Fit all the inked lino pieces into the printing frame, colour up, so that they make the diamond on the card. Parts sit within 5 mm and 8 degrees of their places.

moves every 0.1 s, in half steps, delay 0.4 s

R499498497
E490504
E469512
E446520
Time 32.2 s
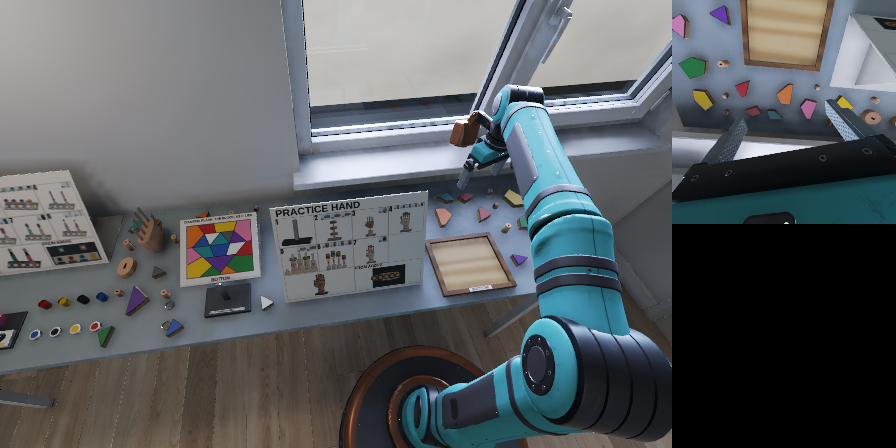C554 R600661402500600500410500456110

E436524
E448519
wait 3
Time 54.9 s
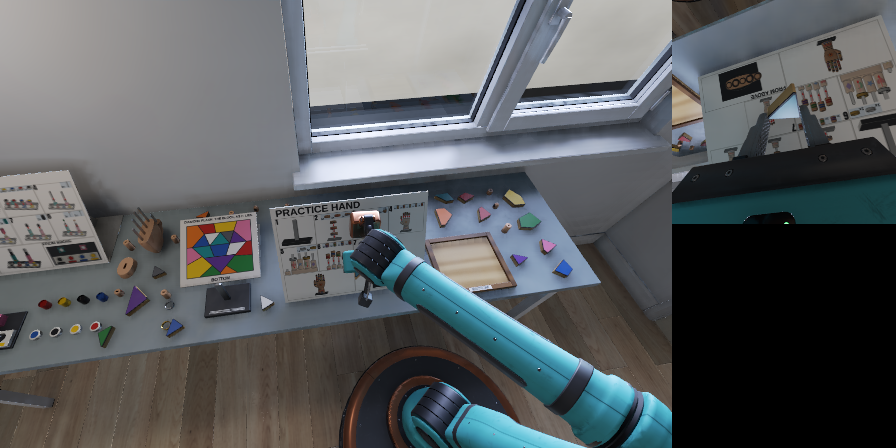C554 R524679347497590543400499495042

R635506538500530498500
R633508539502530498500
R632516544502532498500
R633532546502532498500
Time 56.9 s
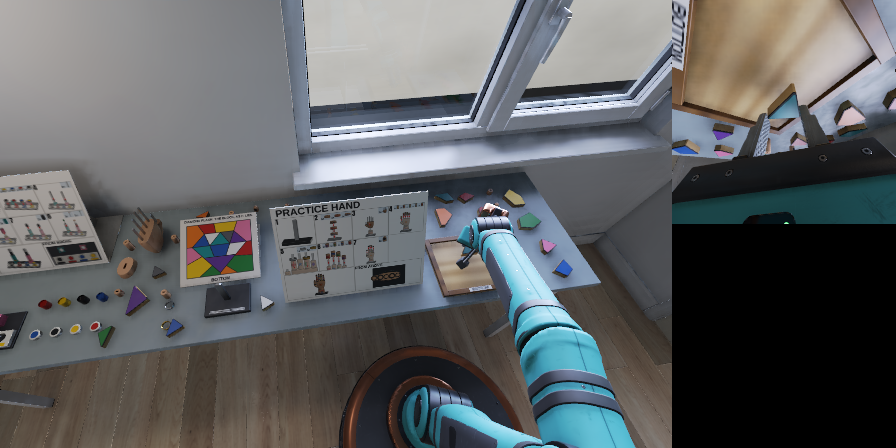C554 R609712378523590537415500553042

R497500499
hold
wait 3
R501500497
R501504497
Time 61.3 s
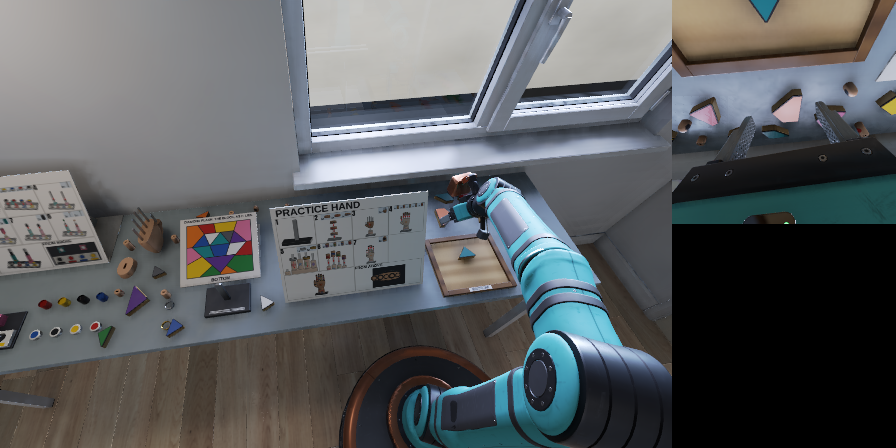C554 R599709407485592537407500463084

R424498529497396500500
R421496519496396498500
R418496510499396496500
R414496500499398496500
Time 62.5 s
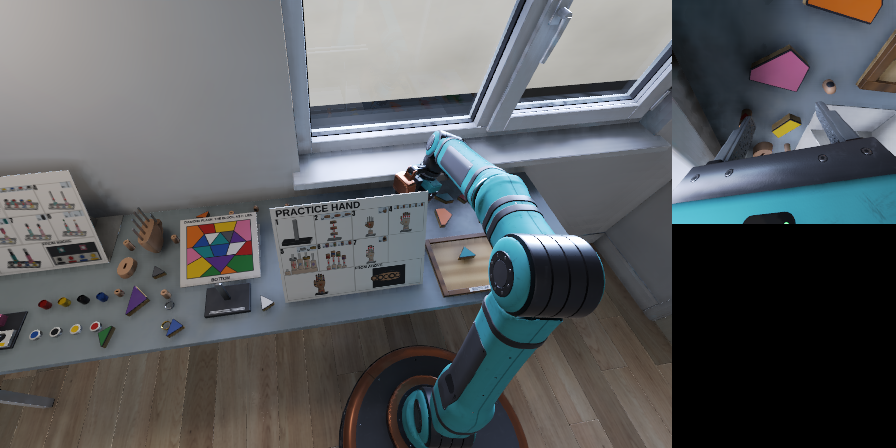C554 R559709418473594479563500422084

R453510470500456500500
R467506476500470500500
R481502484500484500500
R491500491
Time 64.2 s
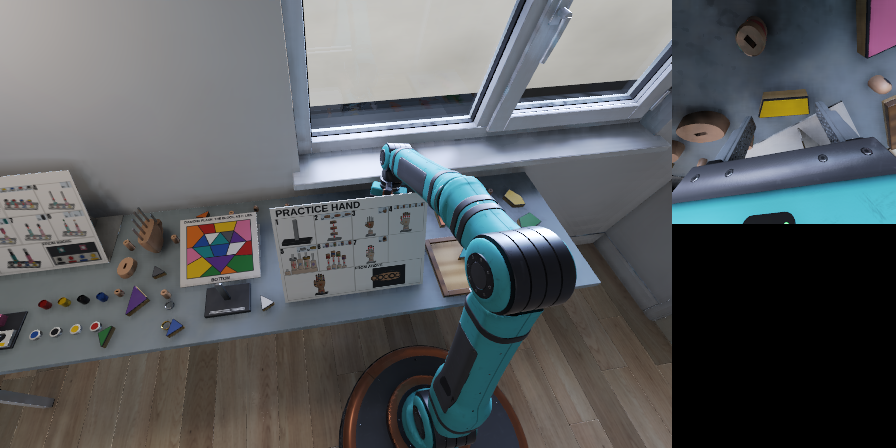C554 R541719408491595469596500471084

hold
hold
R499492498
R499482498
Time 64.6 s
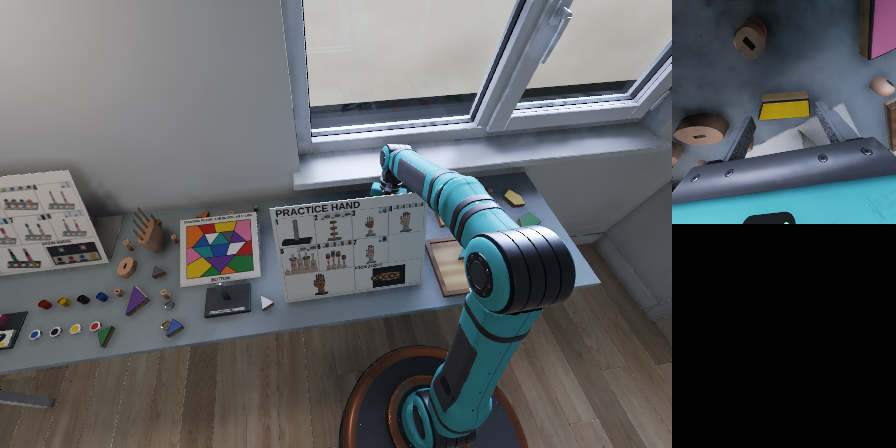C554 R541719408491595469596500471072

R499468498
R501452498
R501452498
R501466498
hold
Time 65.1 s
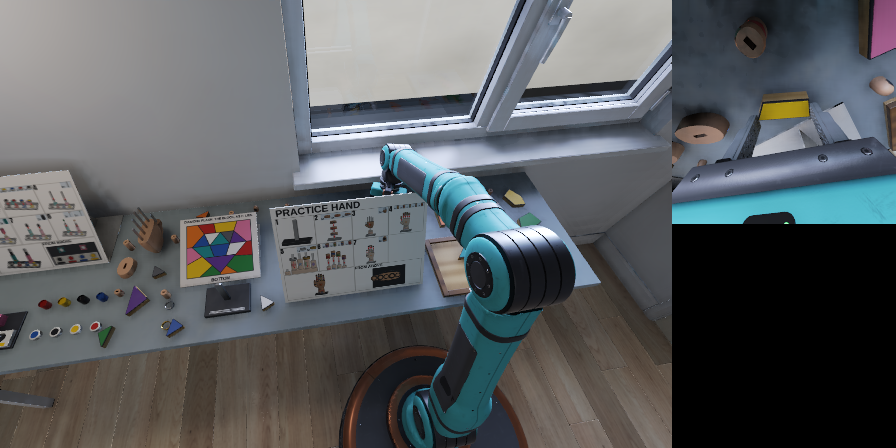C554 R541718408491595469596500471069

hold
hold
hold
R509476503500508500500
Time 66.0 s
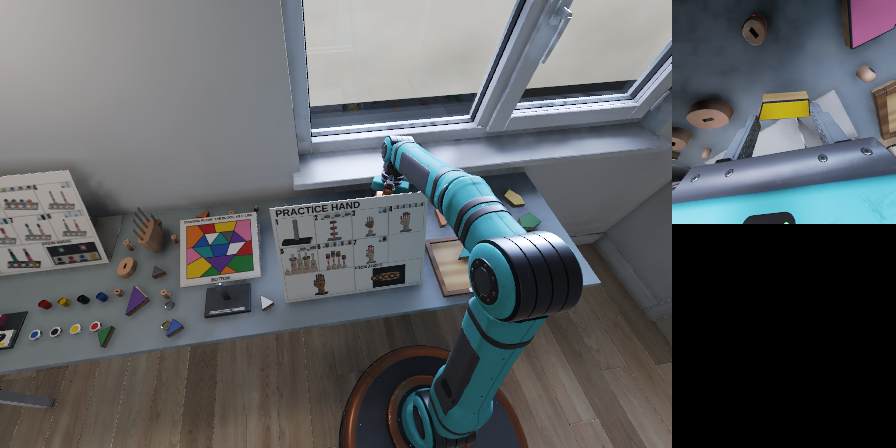C554 R541710409490595469595500469069

R585474511500582500500
R590500508502588499500
R592518501501590499500
R591522496501592498500
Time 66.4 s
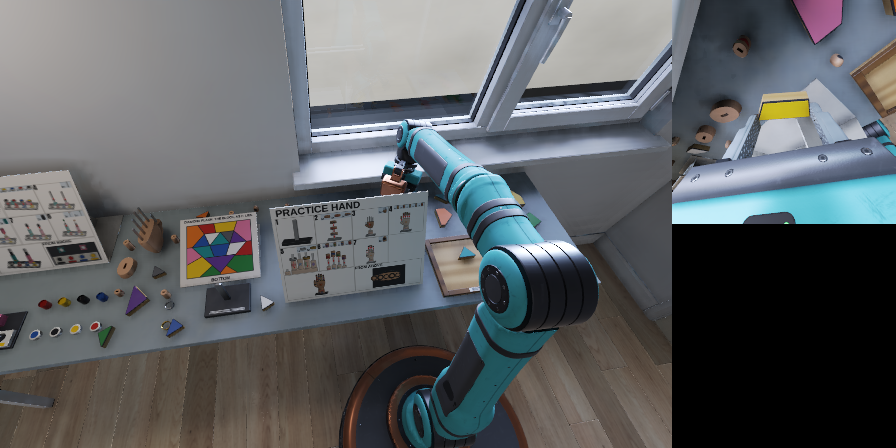C554 R550695411482594472584500446069

R591524490500592500500
R590524485500592500500
R588524477502592501500
R585522469502592498500
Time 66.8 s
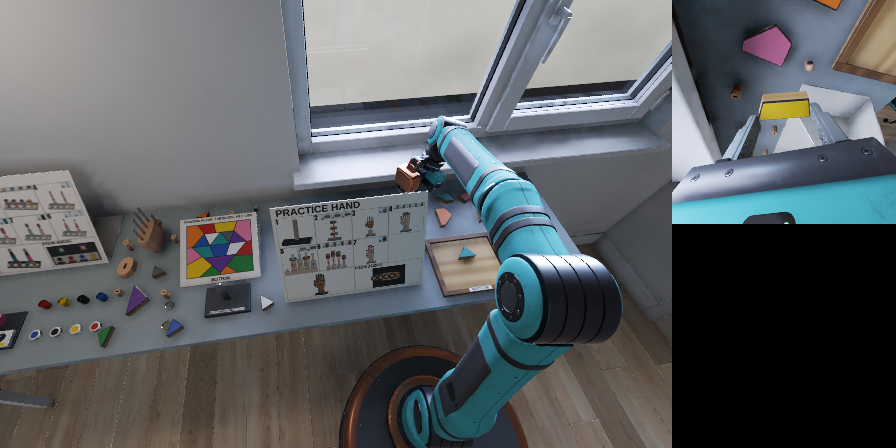C554 R565695413471595485546500411069

R582524462502592498500
R581524457500592498500
R580524451499590498500
R577524445501590497500
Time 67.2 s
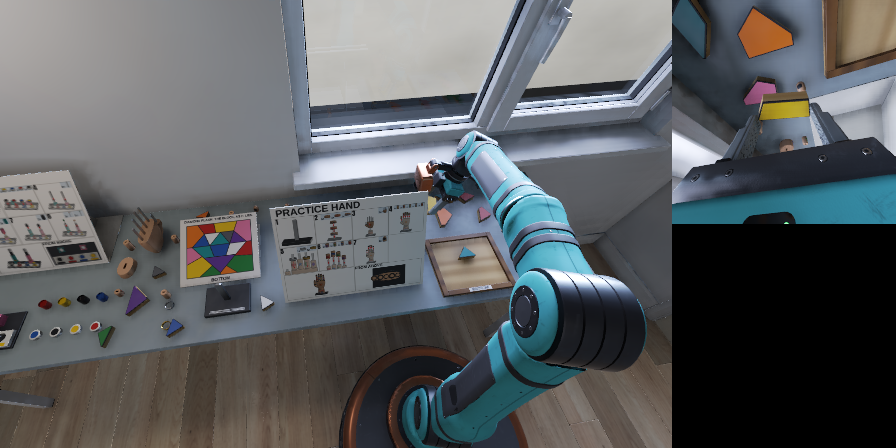C554 R578699411467594499500499400069

R573522442501586497500
R567522439502582499500
R556522445501570499500
R545522451501558498500
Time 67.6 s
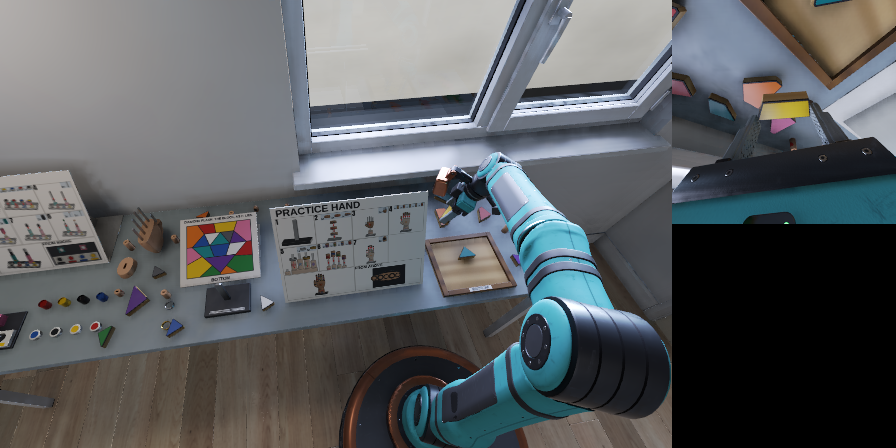C554 R592704405471594516449499414069

R530522462499542497500
R519518469499528497500
hold
R503504491
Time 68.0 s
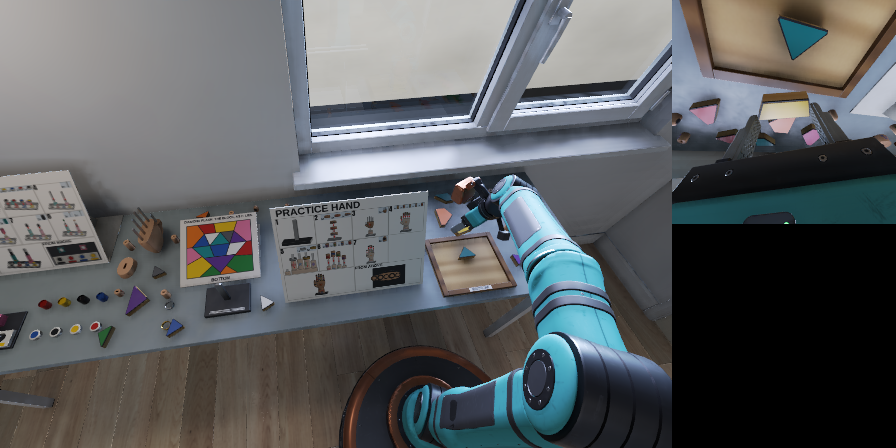C554 R604708395482594528414499448069

hold
hold
hold
hold
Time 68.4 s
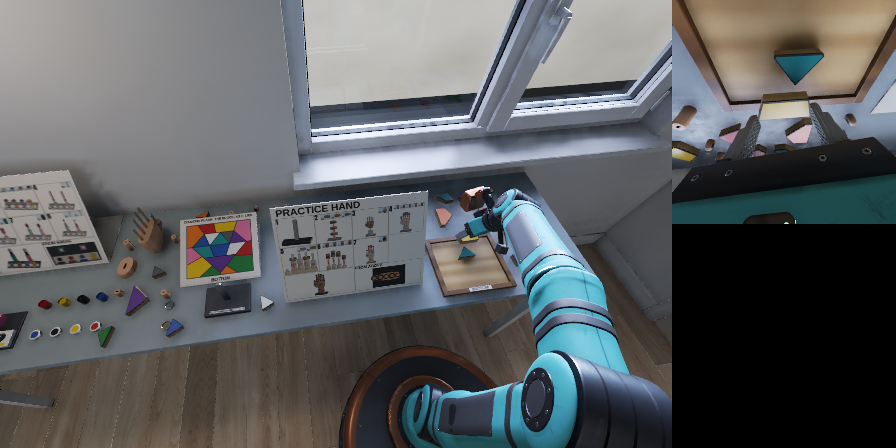C554 R608711390489595531406499467069

hold
R499496497
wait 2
R499502496
R499506496
R499510496
R499512497
R499516497
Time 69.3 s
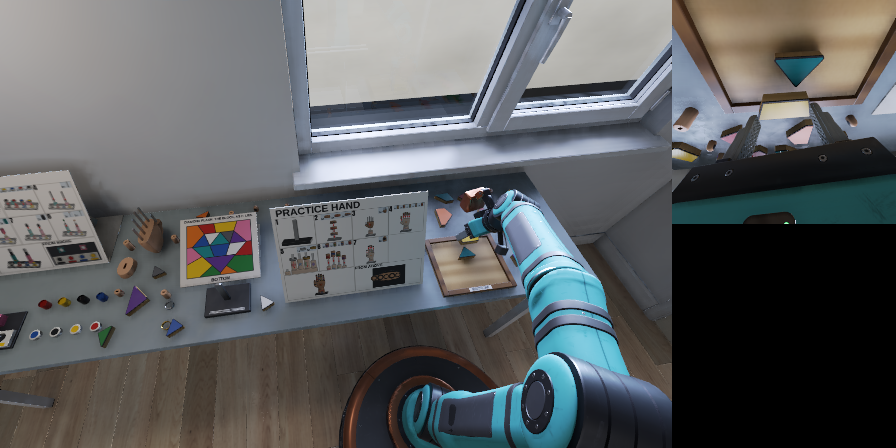C554 R608712390489595530406500467069

R499520497
R501520498
R500516500
R500510500
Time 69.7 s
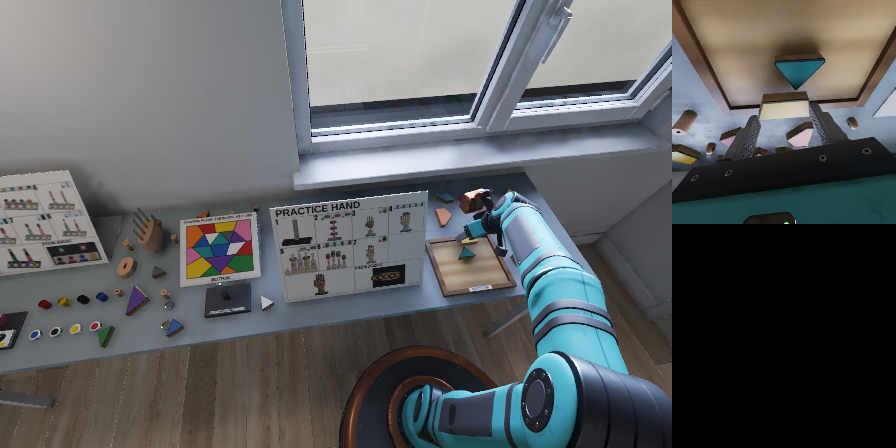C554 R608713390489595530406500467069

hold
hold
hold
R499498497500500500509
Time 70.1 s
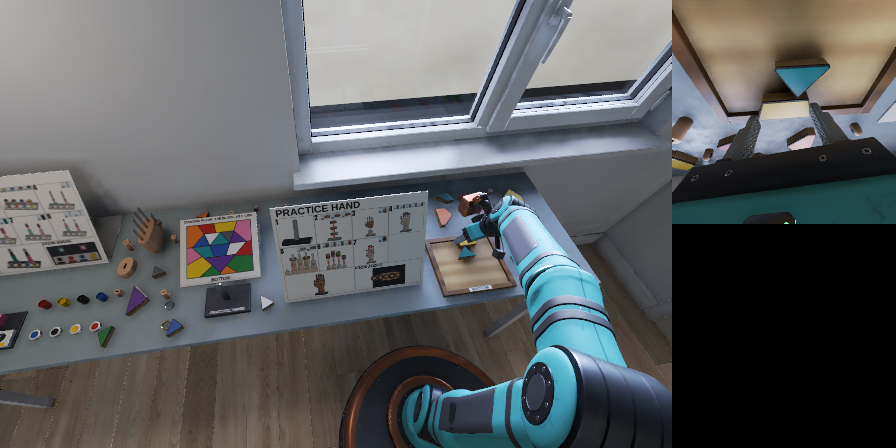C554 R609717390489595530406500467069

hold
hold
hold
R501488498
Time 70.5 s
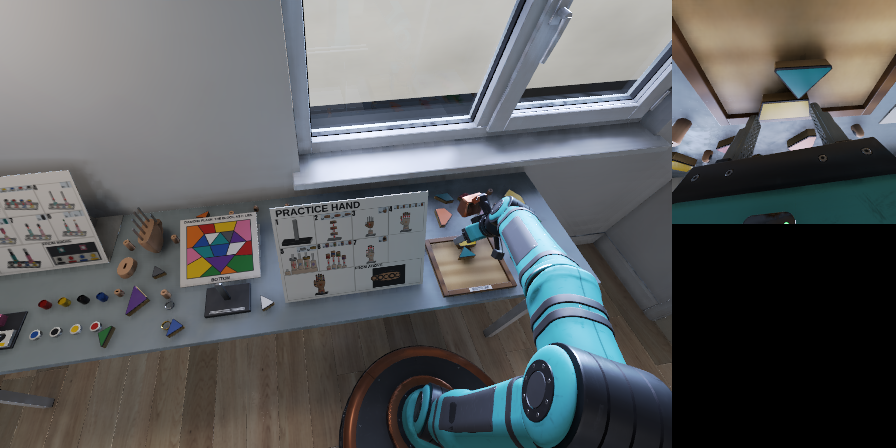C554 R608718390489595530406500467079

R501474498
R501468498
R499476497
hold
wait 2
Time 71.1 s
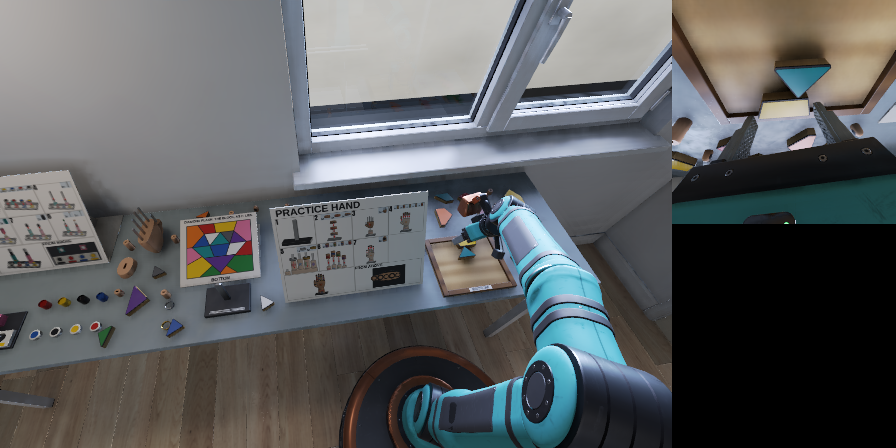C554 R608716390489595530406500467078

R504492514504512501500
R508488530506526502467
R514482551510544501500
R519480566514556502500
R522478578518566500500
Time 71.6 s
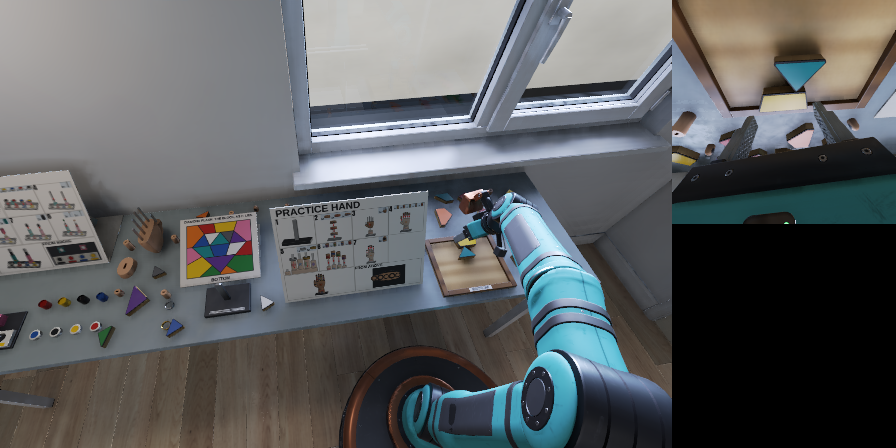C554 R608714390489595530406500467078

R523478586520570499500
R524484587520570497500
R522490583518568497500
R523494581517566495500
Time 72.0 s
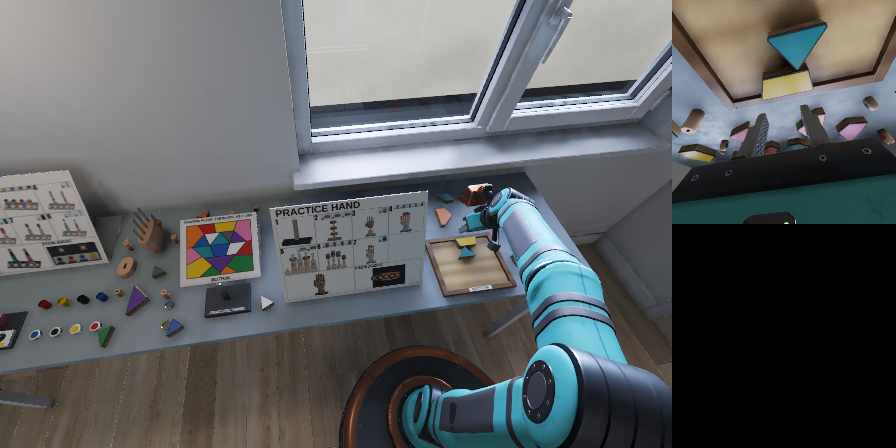C554 R610712397495593536401500487045

R522498577517564493500
R522500577515564490500
R520504579514566488500
R521506579514564489500
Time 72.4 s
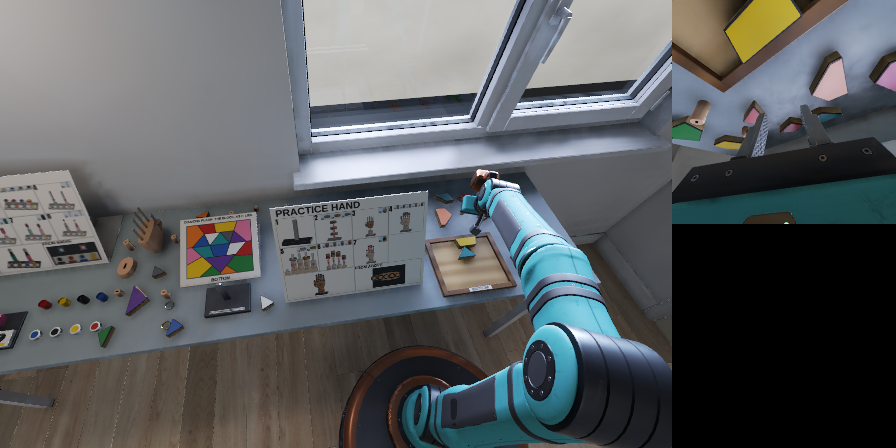C554 R615709413515588544405500532045

R518508569511558489500
R515506554510546490500
R511502539508534491500
R509500525505522494500
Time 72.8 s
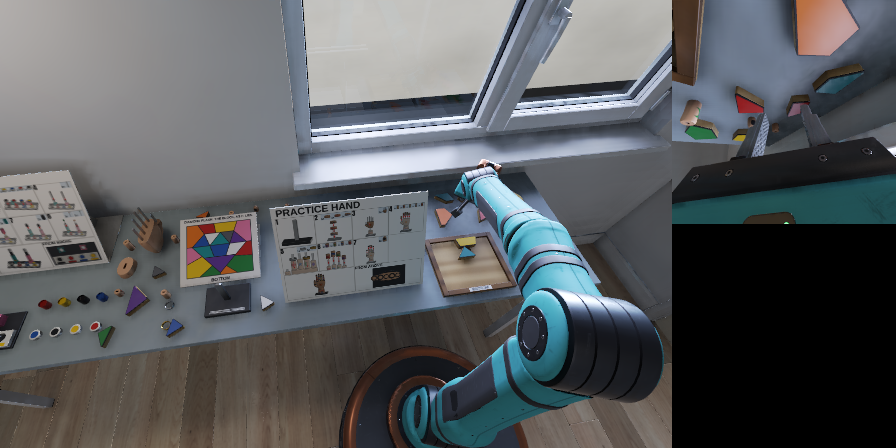C554 R618710425533584542421500561045

R505500511502512497500
hold
R498496499
hold
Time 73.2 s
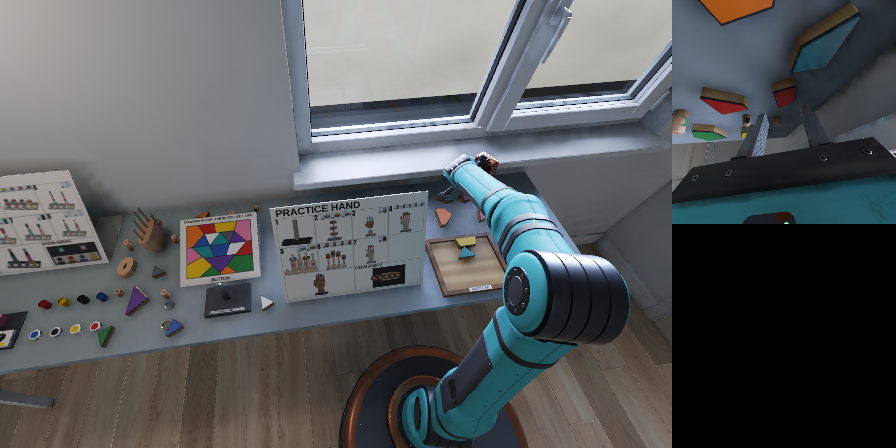C554 R621711436550579534444500583045

hold
R501512498
R501526498
R501536498
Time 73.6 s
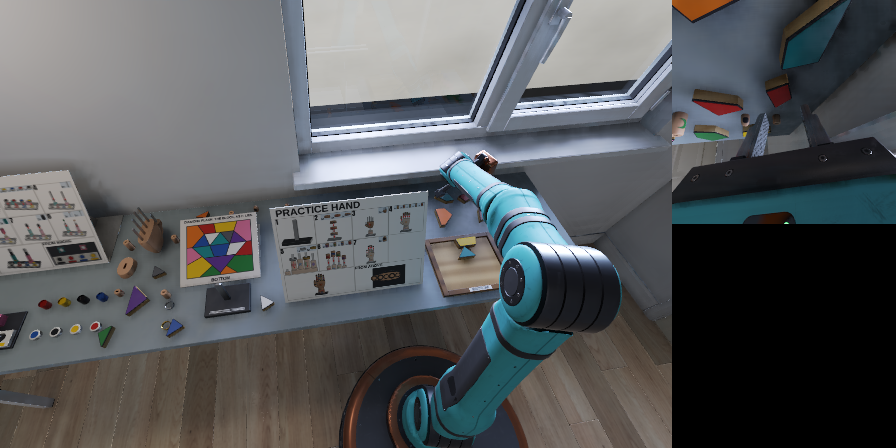C554 R622712437552579533446500584045

R499532497
R499522497
R499512497
hold
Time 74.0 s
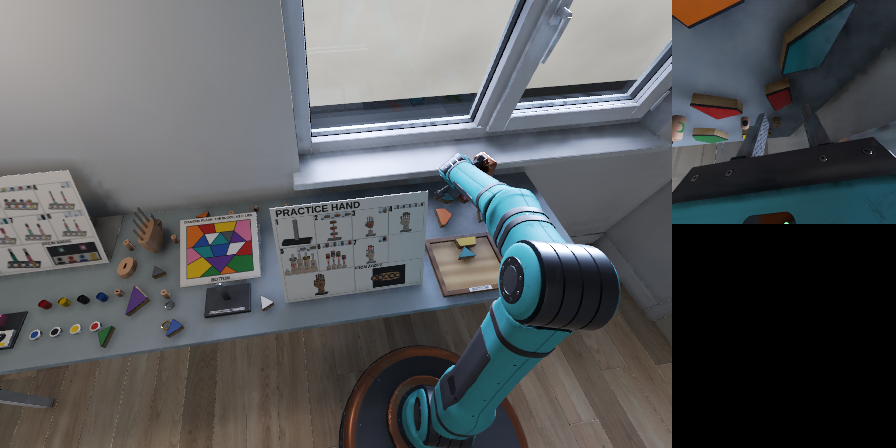C554 R622714437552579533446500584045

hold
hold
R499496497500500500482
hold
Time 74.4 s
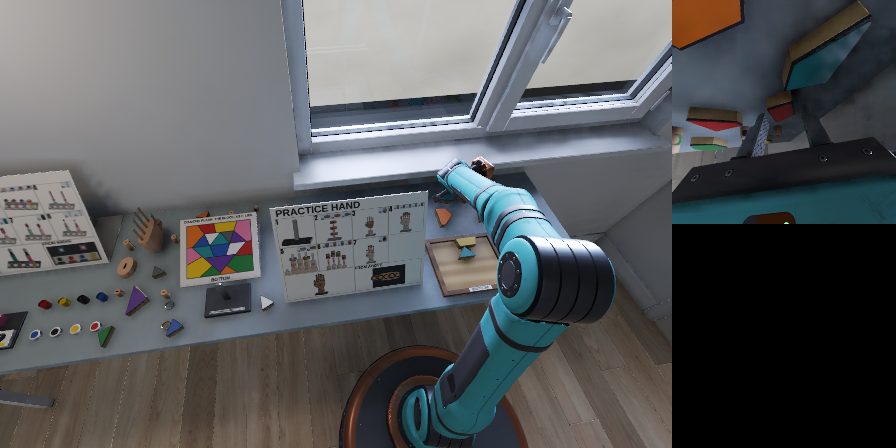C554 R622719437552579533446500584045

hold
R498498499
R498492499
R498484499
R499466497
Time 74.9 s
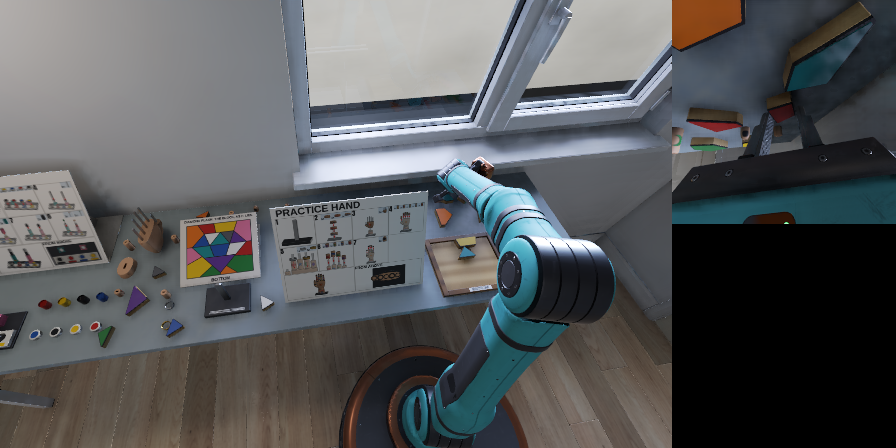C554 R622719437552579533446500584030

R499450497
R499450497
R499466497
hold
hold
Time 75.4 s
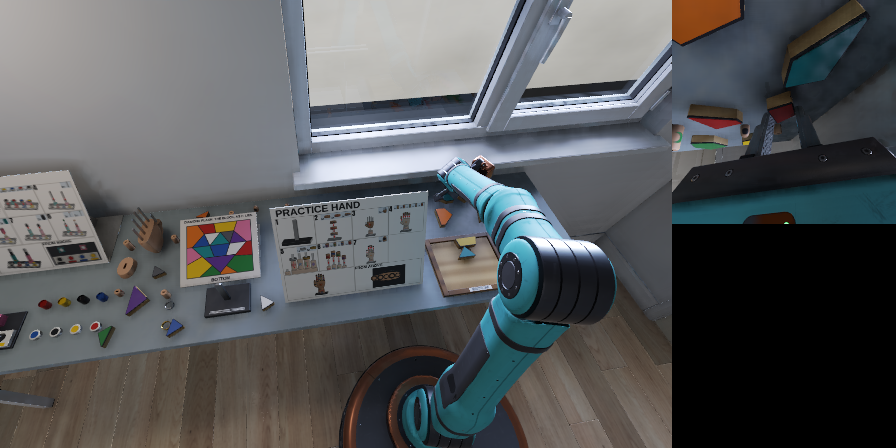C554 R622716437552579533446500584030

hold
R474486488500498500500
R448474477500494500500
R417458455500488500500
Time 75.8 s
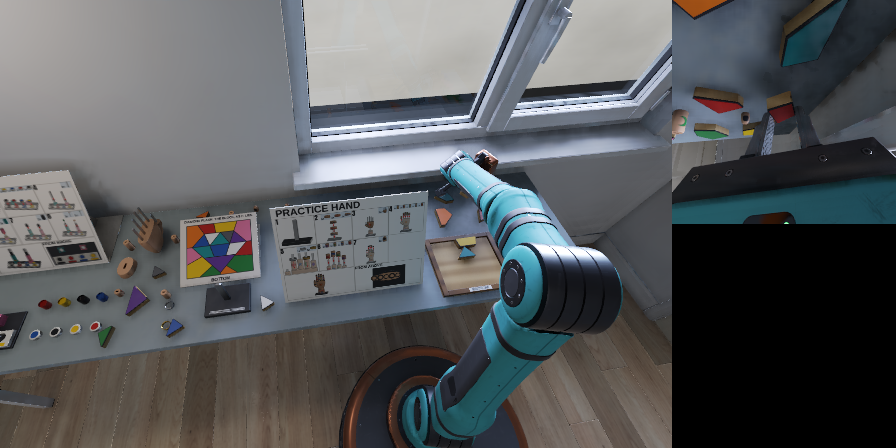C554 R622711437552579533446500584030

R403450437500482500500
R407452427500460500500
R418458429500438500500
R445474441500426500500
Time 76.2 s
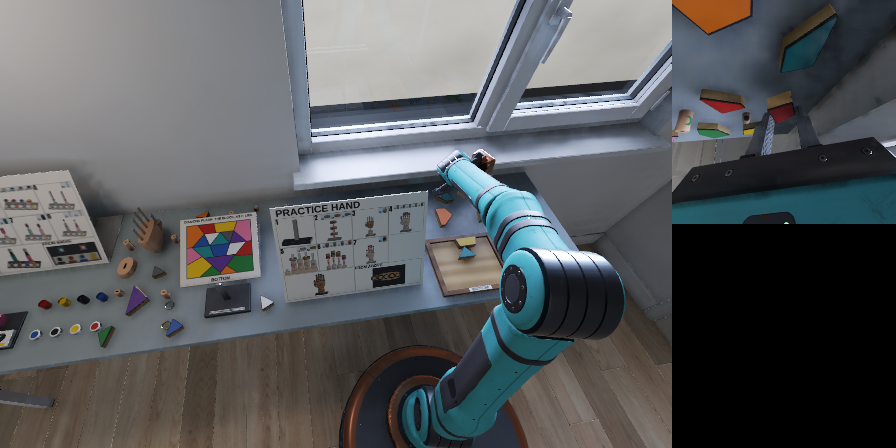C554 R617709435551579534445500583030

R463488455500428503500
R475498466500434503500
R482502473501438502500
R487500475500442500500
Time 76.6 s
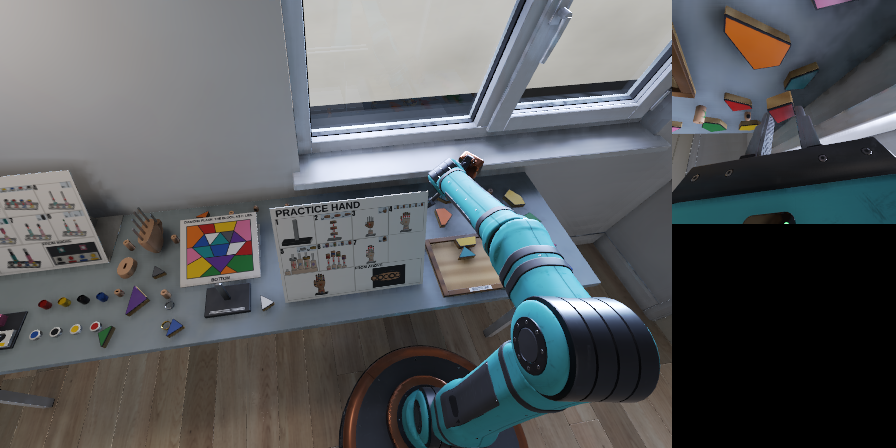C554 R602701424542579545426501567030

R489502479500446500500
R491500480500450500500
R491502478500450500500
R490502477502448500500
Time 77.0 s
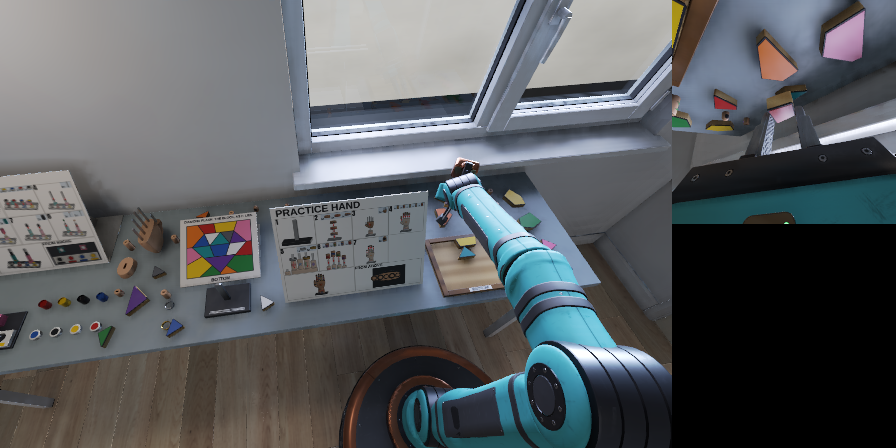C554 R597701418519579558405500530030

R490502479502446502500
R490502480502444502500
R491502479500442502500
R490502474500432500500
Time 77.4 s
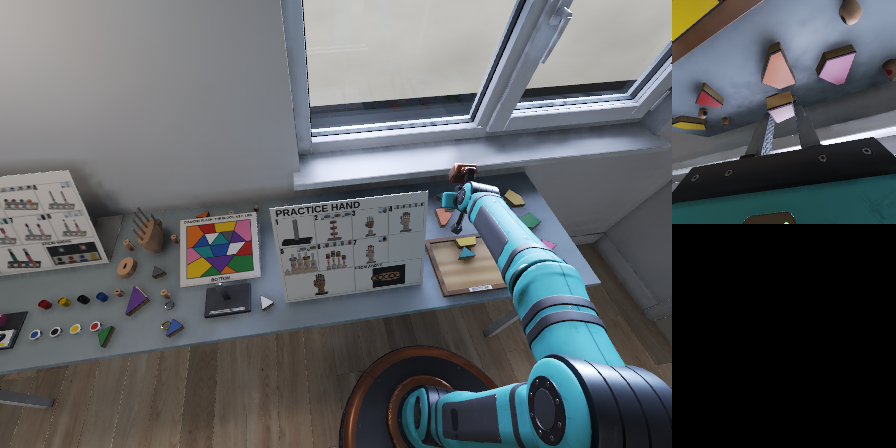C554 R596702414501579561400501501030

R489502469500420500500
R489504463500408500500
R489506457500398500500
R491508451500390500500
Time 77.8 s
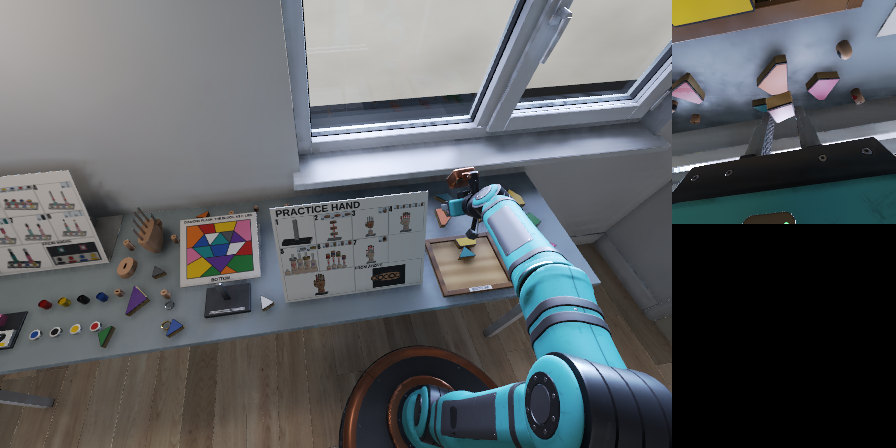C554 R594703411481579558405500468030

R492510445499388501500
R495512440498390501500
R497516435498396501500
R502520431498410501500
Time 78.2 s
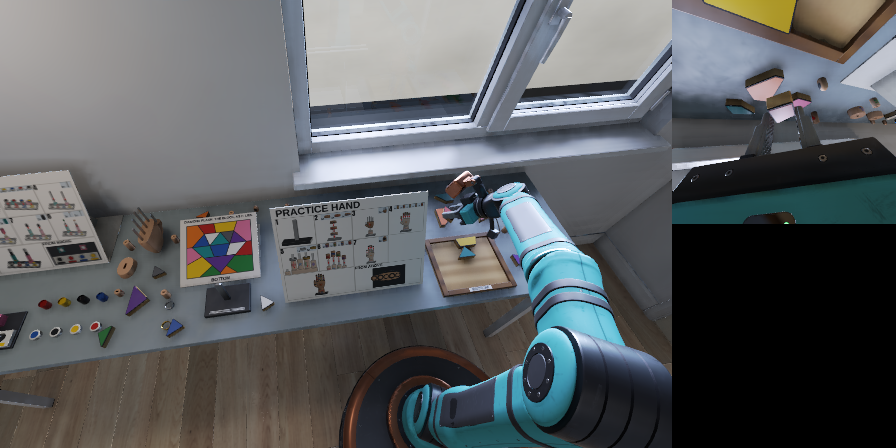C554 R592704406456579543431501428030

R505524429496428501500
R507522435496452500500
R507522446496472498500
R507518463498488498500
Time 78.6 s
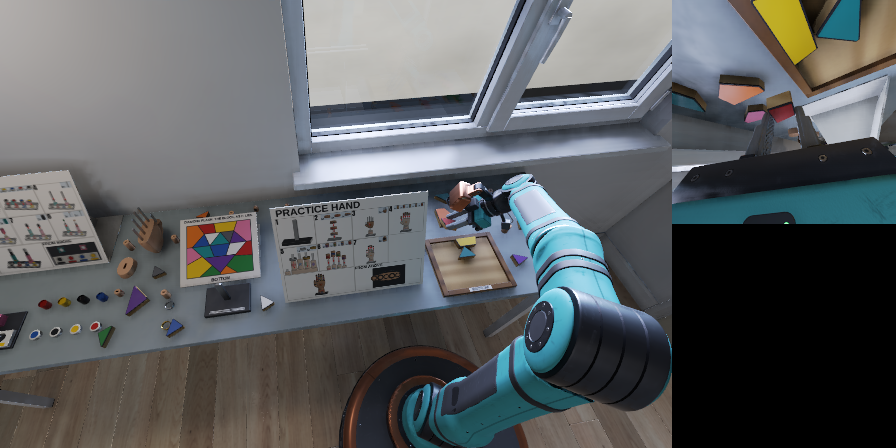C554 R592706396439579510486502401030

R505510476
hold
hold
hold
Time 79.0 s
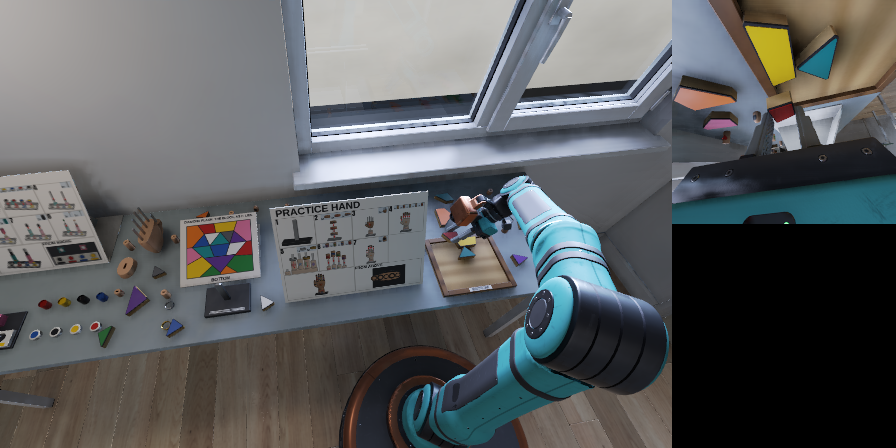C554 R593710386439579492514501401030

R498502498
R499506496
R499510496
R499512496
R498516498
